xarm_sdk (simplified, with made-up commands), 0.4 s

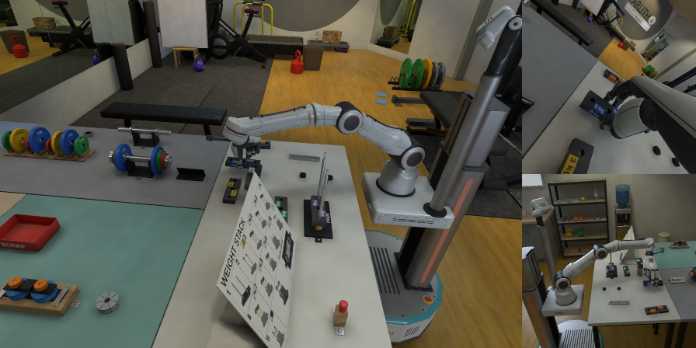R 753 57 61, -3 -10 -99, -6 -99 11, 44, tips 29 58 175, 42 122 181, 8 123 179, -14 53 84, -30 54 77. Base. Camera 580 1229 807, 6 -83 -56, -100 -9 3
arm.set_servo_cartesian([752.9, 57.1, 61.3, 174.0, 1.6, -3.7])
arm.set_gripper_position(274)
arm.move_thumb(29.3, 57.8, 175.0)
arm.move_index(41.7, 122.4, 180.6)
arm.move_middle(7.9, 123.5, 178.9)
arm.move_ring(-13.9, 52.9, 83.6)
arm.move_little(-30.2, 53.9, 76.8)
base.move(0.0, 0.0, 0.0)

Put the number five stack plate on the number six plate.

arm.set_servo_cartesian([752.3, 56.8, 71.1, 173.5, 1.6, -3.7])
arm.set_gripper_position(180)
arm.move_thumb(30.6, 84.1, 163.3)
arm.move_index(40.6, 106.7, 180.5)
arm.move_middle(7.8, 108.8, 176.6)
arm.move_ring(-13.8, 53.3, 83.1)
arm.move_little(-29.3, 54.1, 77.6)
base.move(-0.1, 0.1, 0.0)
